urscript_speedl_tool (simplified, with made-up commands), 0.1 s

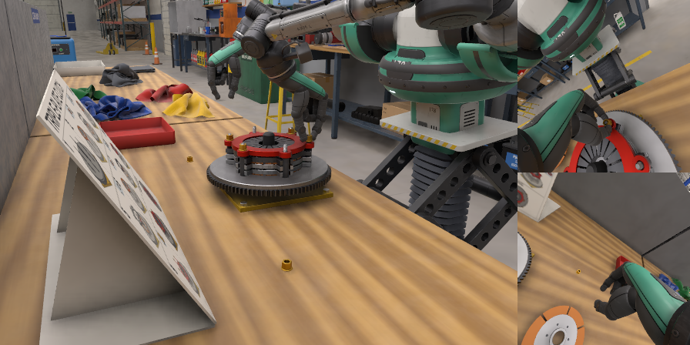R -92 181 1161, 1 100 0, -98 1 -21, 9, tips 15 29 125, 15 64 126, 6 43 74, -10 40 66, -22 39 60. L 99 222 880, 1 100 -1, -83 0 -56, 1, tips 14 -35 124, 16 -58 125, 6 -43 71, -10 -40 63, -21 -40 57. Base. Camera 342, 0 32 95, 100 1 0

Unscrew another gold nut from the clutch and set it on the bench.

right: speedl(in_tool([0.000, 0.000, 0.000, 0.00, 0.00, 0.00]), a=5)
right: rq_move(229)
right: set_thumb([0.000, 0.000, 0.000])
right: set_index([0.000, 0.000, 0.000])
right: set_middle([0.000, 0.000, 0.000])
right: set_ring([0.000, 0.000, 0.000])
right: set_little([0.000, 0.000, 0.000])
left: speedl(in_tool([0.008, 0.001, -0.010, 0.00, -0.07, -1.93]), a=5)
left: rq_move(255)
left: set_thumb([0.000, 0.000, 0.000])
left: set_index([0.000, 0.000, 0.000])
left: set_middle([0.000, 0.000, 0.000])
left: set_ring([0.000, 0.000, 0.000])
left: set_little([0.000, 0.000, 0.000])
set_base([0.000, 0.000, 0.00])
